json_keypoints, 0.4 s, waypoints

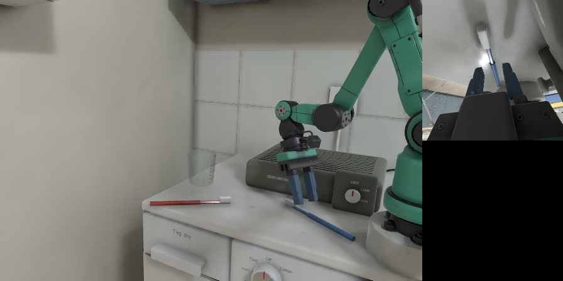R 193 -54 37, -33 20 -92, -52 -85 0, 28. Camera 54 575 287, 48 -85 -22, -87 -50 3
{"arm": {"points": [232.6, -78.4, 147.8, 205.2, -33.9, 37.2, 180.2, -74.7, 37.4]}}

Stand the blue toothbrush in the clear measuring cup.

{"arm": {"points": [229.8, -75.1, 126.5, 202.3, -30.9, 15.8, 177.4, -71.8, 16.0]}}
